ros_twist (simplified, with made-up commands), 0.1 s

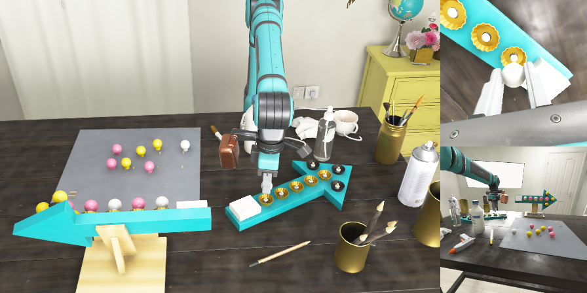R 727 204 86, 0 0 -100, 98 18 0, 27. Camera 1551 369 834, -75 -27 -60, -33 94 0

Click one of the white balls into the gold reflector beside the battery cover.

twist: {linear: {x: 0.001, y: 0.001, z: -0.038}, angular: {x: 0.00, y: 0.00, z: 0.00}}
gripper: {position: 0.021}
